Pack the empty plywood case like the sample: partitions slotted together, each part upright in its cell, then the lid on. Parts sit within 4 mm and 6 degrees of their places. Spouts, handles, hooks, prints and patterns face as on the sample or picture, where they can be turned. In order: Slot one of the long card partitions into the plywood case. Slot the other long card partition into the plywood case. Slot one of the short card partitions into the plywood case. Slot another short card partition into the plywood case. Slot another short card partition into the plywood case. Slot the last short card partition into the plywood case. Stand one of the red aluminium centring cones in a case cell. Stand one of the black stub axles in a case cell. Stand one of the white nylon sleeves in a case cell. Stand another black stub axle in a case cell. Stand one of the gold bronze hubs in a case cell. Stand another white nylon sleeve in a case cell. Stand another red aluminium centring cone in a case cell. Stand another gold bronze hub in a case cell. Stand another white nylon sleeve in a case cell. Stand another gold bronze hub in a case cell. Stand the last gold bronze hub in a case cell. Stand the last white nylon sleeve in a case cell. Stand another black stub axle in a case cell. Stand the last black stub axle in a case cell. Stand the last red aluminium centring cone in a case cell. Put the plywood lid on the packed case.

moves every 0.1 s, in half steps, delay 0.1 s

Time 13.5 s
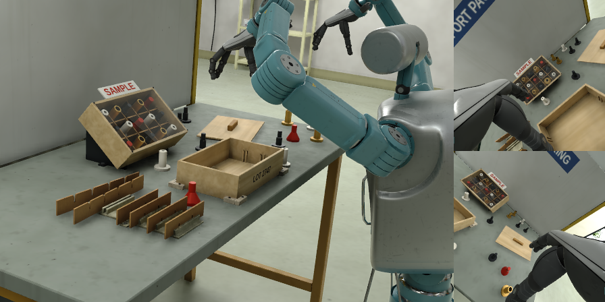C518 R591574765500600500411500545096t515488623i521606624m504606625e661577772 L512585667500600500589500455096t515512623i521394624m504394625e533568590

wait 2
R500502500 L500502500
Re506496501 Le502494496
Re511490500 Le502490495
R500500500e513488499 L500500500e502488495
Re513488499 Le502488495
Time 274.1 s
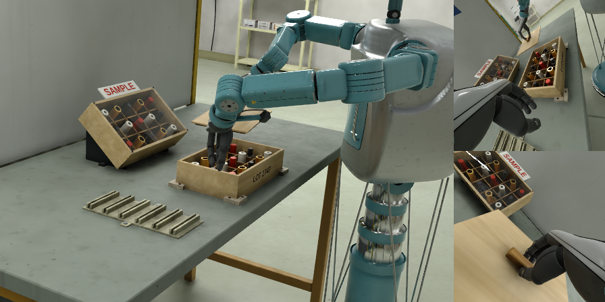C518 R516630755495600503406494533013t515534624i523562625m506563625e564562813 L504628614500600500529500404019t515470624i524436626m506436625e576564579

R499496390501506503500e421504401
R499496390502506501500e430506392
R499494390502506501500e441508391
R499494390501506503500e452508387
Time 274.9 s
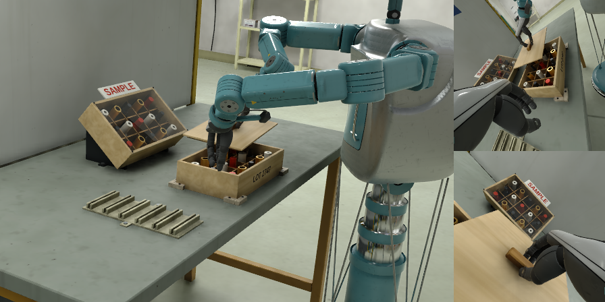C518 R515628708493600506409491541013t515534624i523562625m506563625e542566766 L504628614500600500529500404019t515470624i524436626m506436625e576564579

R501496391501506503500e503510385
R499494394501506503500e511520391
R499494408e518534411
R499498429500504500500e520540430
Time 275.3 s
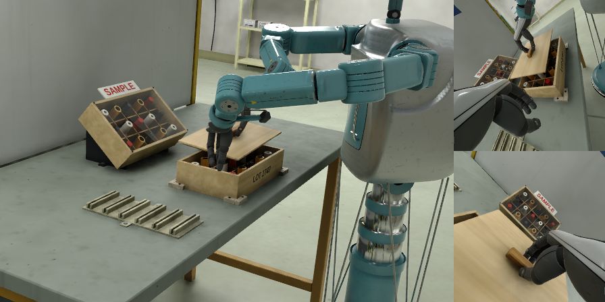C518 R514628685492599508411489545013t515534624i523562625m506563625e544571742 L504628614500600500529500404019t515470624i524436626m506436625e576564579

R499508458e516530455
R500516480
R500510496
R500502500499500502500
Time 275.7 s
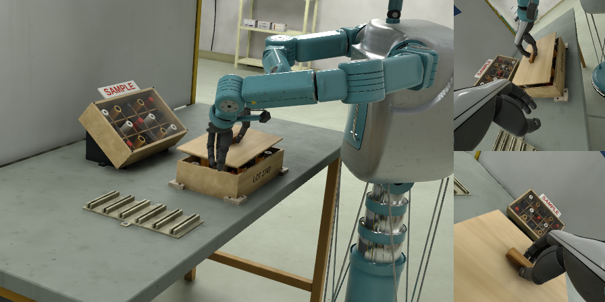C518 R514630679492599508412490546013t515534624i523562625m506563625e546575736 L504628614500600500529500404019t515470624i524436626m506436625e576564579

hold
hold
R501504498502500501500
R503508499502498501500
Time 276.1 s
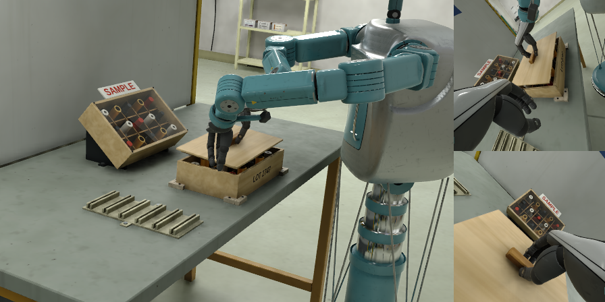C518 R514631679492599508412489546013t515534624i523562625m506563625e547576736 L504628614500600500529500404019t515470624i524436626m506436625e576564579

R503510499502498501500
R503510499e503516499
R504508495e506520496
R504502491e505514494
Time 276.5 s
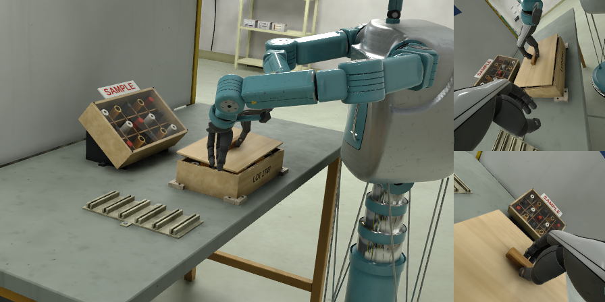C518 R515633679491599509412488546013t515534624i523562625m506563625e547579735 L504628614500600500529500404019t515470624i524436626m506436625e576564579

R505498489
R507500490
R504500491
R503500493499500502500
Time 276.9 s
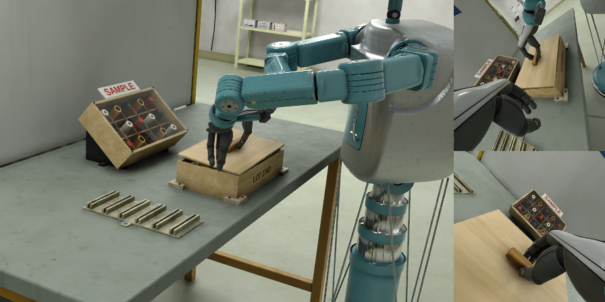C518 R516634677491599509412488546013t515534624i523562625m506563625e548580733 L504628614500600500529500404019t515470624i524436626m506436625e576564579

R502502496496500500500
R502504501494500499500
R500506500495500498500
R497508501494500495500
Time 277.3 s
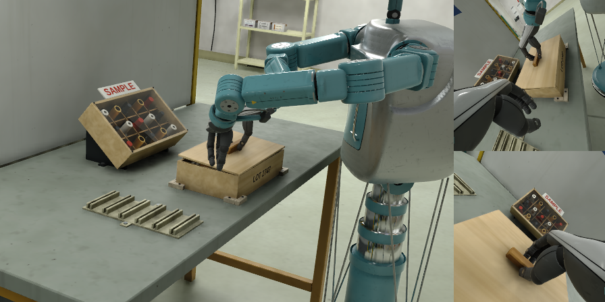C518 R516635676492599505412490546013t515534624i523563625m506563625e548581734 L504628614500600500529500404019t515470624i524436626m506436625e576564579

R497508501494500493500
R497506501496500494500
R499506502498500495500
R499504502
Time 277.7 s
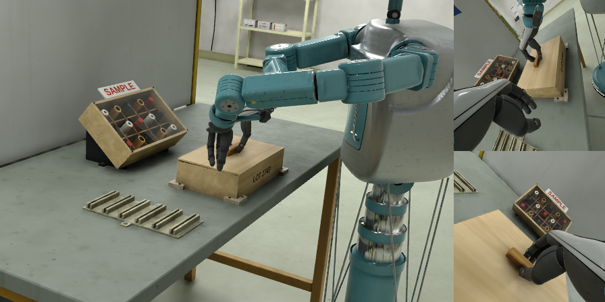C518 R516636677496600502412495547013t515534624i523563625m506563625e548582736 L504628614500600500529500404019t515470624i524436626m506436625e576564579

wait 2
R499504502t501510497i500494498m500495498
R499506502t499500500i500500501m500499500
Rt500499500i500501500m500501500
Rt500499500i499502500m500502500
Rt500499500i500502500m500503500
Rt500498500i500503500m500503500
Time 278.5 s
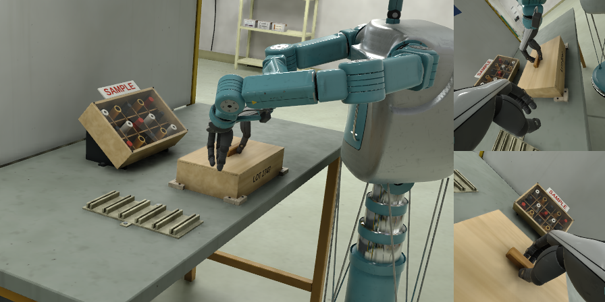C518 R516637677496600502412496546017t515532624i523564626m506564625e548582736 L504628614500600500529500404019t515470624i524436626m506436625e576564579

Rt500492500i500504500m500504500
Rt500491500i500502500m500502500
R500500500t501491500
R503488499t501492500
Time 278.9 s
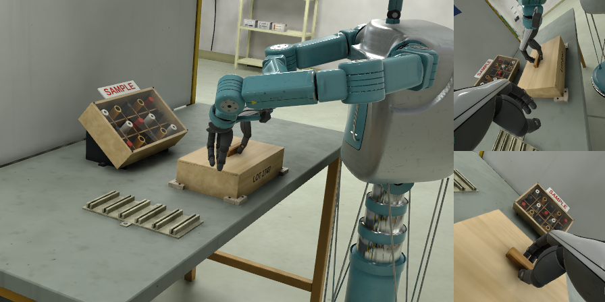C518 R515637677496600502412496546025t515528624i523568626m506568625e548582737 L504628614500600500529500404019t515470624i524436626m506436625e576564579

R506472501t501492500i501503500m500502500
R518452504t500493500i501508499m500508500
R532438508t500493500i500511499m500511500e491468509
R542436508i500508500e490454509
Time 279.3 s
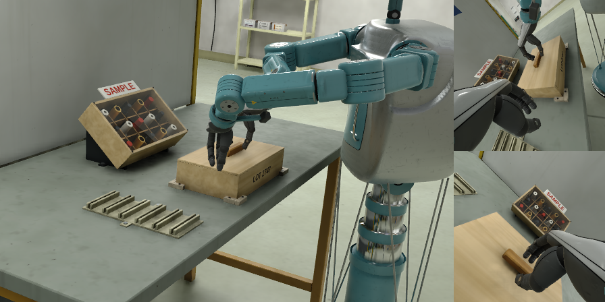C518 R518629677496600502412496546040t515518624i524573625m506573625e546578738 L504628614500600500529500404019t515470624i524436626m506436625e576564579

R546442510e490444507
R538458508e494448504
R526472505e497458501
R512486503e498476499
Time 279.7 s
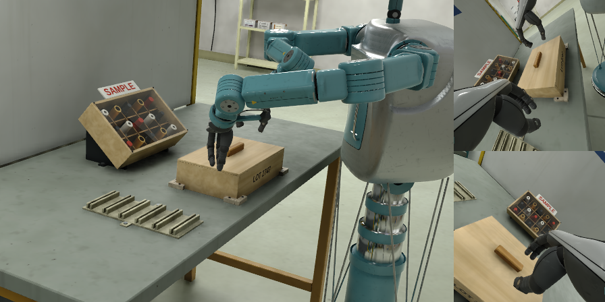C518 R527618679496600502412495546050t515514624i524579625m506579625e545567739 L504628614500600500529500404019t515470624i524436626m506436625e576564579

hold
hold
R500500500
hold
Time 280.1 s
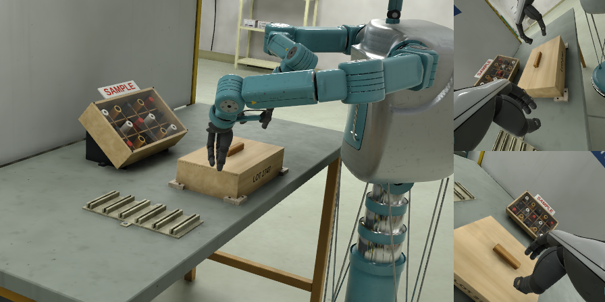C518 R528617679496600502412496546050t515514624i524579625m506579625e545566739 L504628614500600500529500404019t515470624i524436626m506436625e576564579

hold
hold
hold
hold
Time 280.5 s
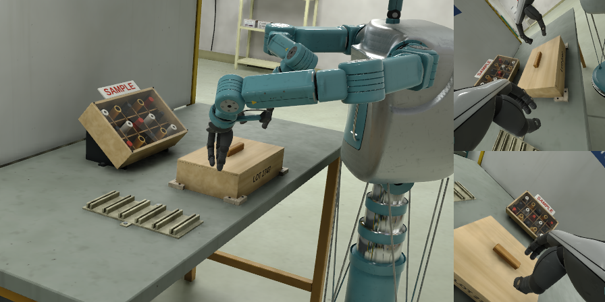C518 R528617679496600502412496546050t515514624i524579625m506579625e545566739 L504628614500600500529500404019t515470624i524436626m506436625e576564579

hold
hold
hold
hold
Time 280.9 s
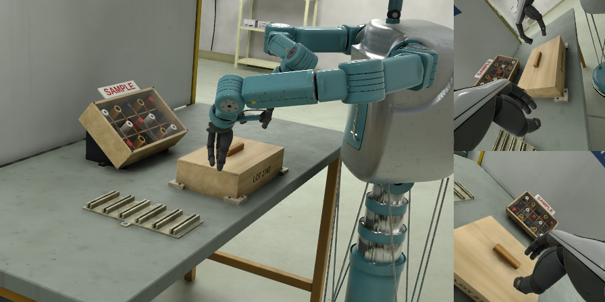C518 R528617679496600502412496546050t515514624i524579625m506579625e545566739 L504628614500600500529500404019t515470624i524436626m506436625e576564579

done
